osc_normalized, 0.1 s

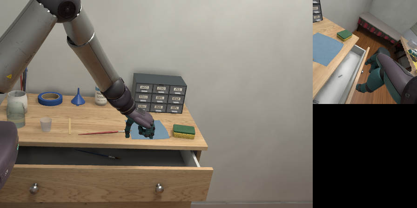R 532 260 926, 0 17 -98, 100 -2 0, 47, tips 15 4 125, 15 90 126, 7 44 74, -10 41 65, -21 40 59. Camera 358 -735 1513, 20 89 -41, 98 -16 13

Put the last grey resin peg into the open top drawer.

[-0.003, -0.003, 0.002, 0.000, 0.000, 0.000, 0.02, 0.000, 0.000, 0.000, 0.000, 0.000, 0.000, 0.000, 0.000, 0.000, 0.000, 0.000, 0.000, 0.002, -0.001, 0.008]
